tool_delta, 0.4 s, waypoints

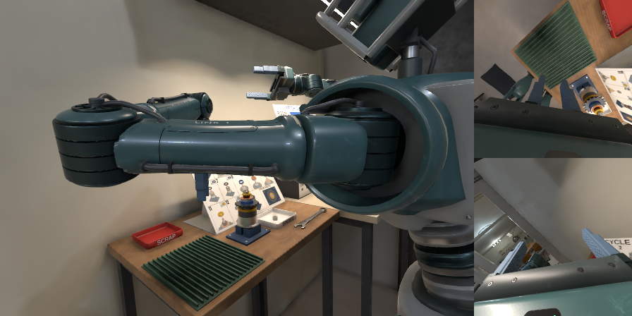R 61 -140 808, -99 -7 -16, -17 50 85, 110. L -91 155 568, 0 100 1, 6 -1 100, 30. Base. Camera 1227, -1 13 99, 100 6 0

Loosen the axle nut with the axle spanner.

R444606465439493572500 L500500500 B500500500
